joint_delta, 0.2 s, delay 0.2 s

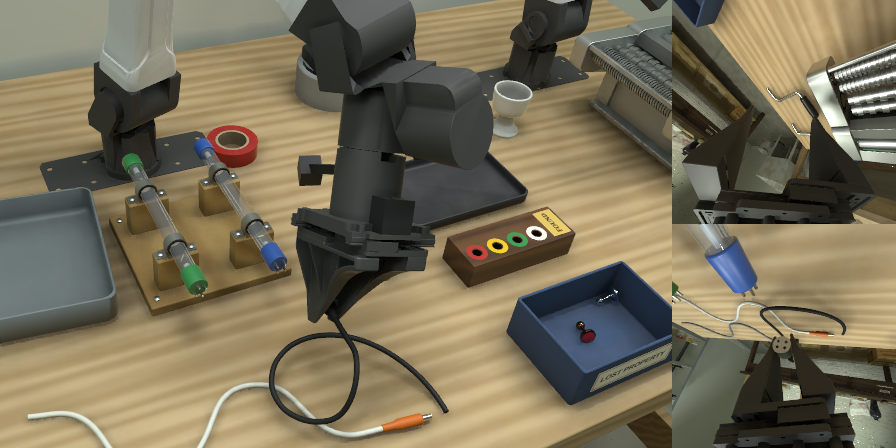R joints 21 9 108 41 116 17, 413 -232 73, 46 -29 -84, 9 95 -28, 17. L joints -7 -8 106 55 85 39, 378 293 164, 47 -4 -88, -61 71 -36, 75. Camera 817 -494 595, -63 41 -66, 47 88 10

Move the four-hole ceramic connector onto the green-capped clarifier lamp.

R415441550464371451490
